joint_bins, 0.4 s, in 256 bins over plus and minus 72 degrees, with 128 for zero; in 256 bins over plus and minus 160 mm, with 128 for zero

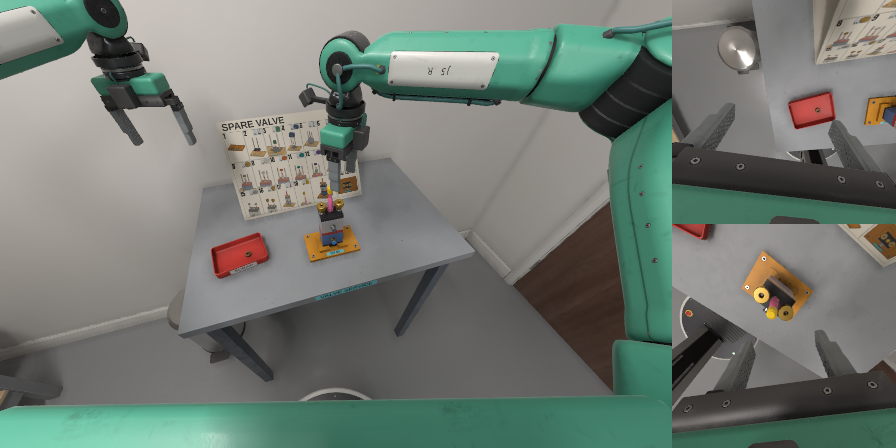R joints 116 20 -100 94 -67 88 9, 559 -22 245, 1 0 -100, 89 -46 1, 70. L joints 124 50 -109 83 110 -100 31, 625 378 301, 0 0 -100, 0 -100 0, 110. Torso joints 588. Camera 137 1 530, 69 -1 -72, -1 -100 0

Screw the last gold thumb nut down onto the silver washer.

136 136 132 141 135 131 135 162 128 128 128 128 128 128 128 255 128
